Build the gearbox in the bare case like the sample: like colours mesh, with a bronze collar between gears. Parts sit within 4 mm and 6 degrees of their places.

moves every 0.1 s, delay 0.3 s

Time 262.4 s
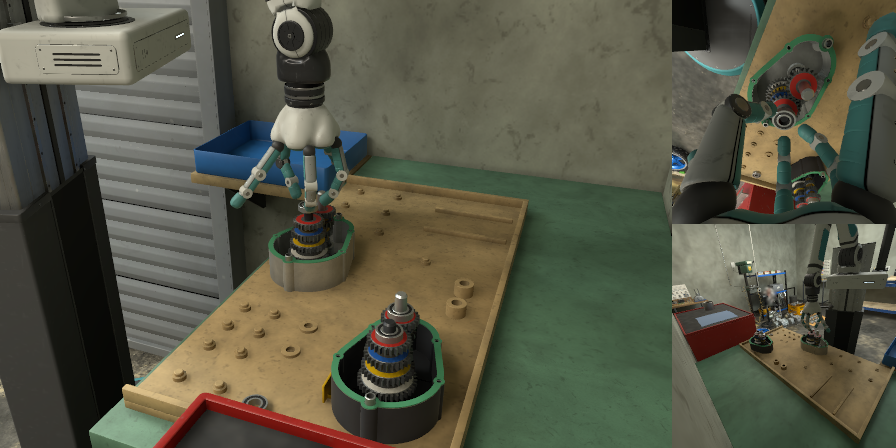C526 R489592475500600500570500429038t500473646i611464631m516522647r484522647l389464631e452436488

Rt500507500m495494500r504494500
Rt500510500m494491500r506492500
Rt500505500m497495499r504495499
Rt500505500m497496499r504495499
Rt500503498m497497498r503497498
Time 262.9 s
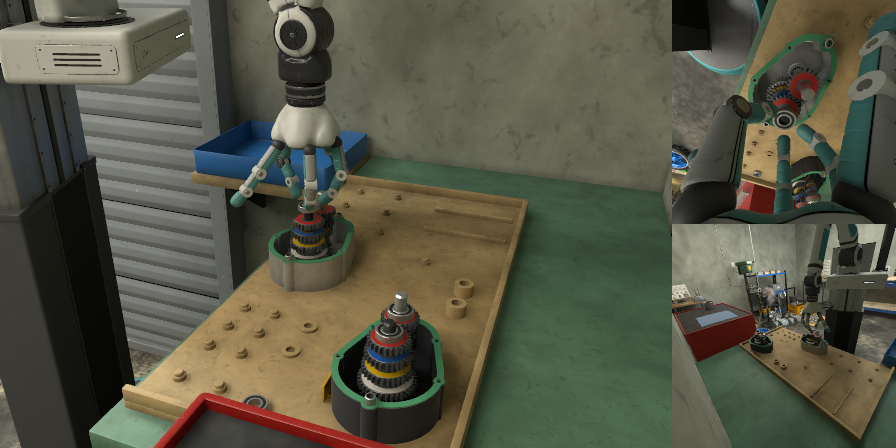C526 R489592475500600500570500429029t500477646i611464631m513518647r486518647l389464631e452436488

Rt500513493i499500500m493490494r507490494l500499500
Rt500502501i502499498m500499501r500499501l498499498
Rt500506497i501500499m497496497r503495497l499499499
Rt500512492i499500500m492490492r508490492l502501501
Rt500499500i503499497m500501500r500501500l499500499
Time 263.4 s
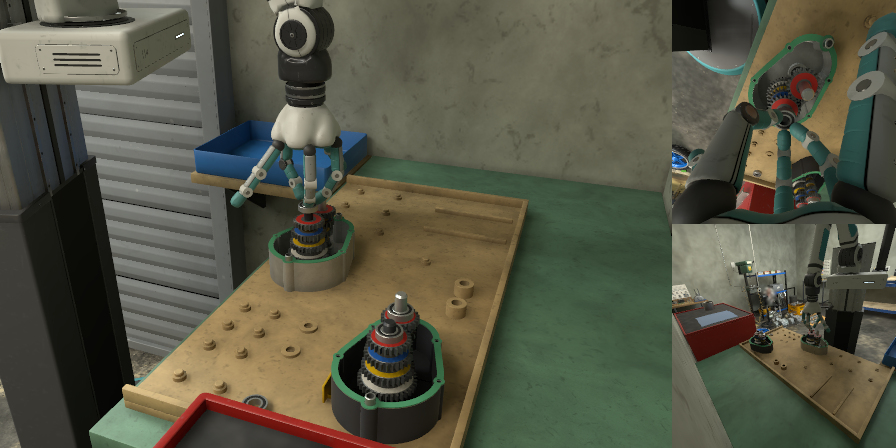C526 R489592475500600500570500429007t500489643i610465632m507509644r493509644l390464632e452436488

Rt500492505m503505504r497506504
Ri504499497l497499497
Ri504499496
Ri503499497
Ri502499498m500501500
